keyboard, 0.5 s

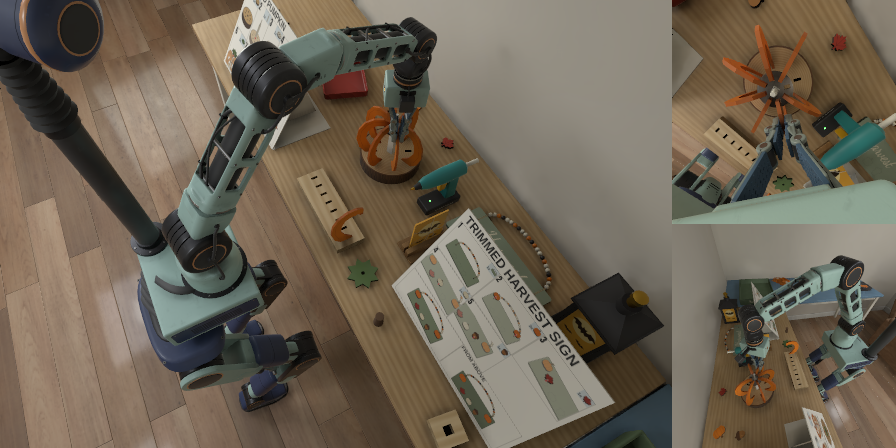R 158 886 756, 0 100 0, 100 0 -1, 5. Base. Camera 1061, 0 87 49, 100 0 0

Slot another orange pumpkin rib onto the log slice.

> f7 x5
